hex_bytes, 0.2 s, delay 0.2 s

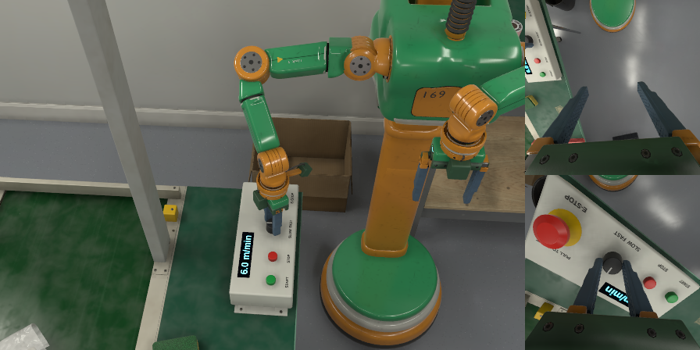R -5 1177 775, -2 100 0, 43 1 -90, 32. L 306 896 647, 0 100 0, 100 0 -8, 80. Camera 1266, -2 79 62, 100 2 0

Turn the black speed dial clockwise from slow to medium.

8098077FC8008008006757FF8107FF800800800000
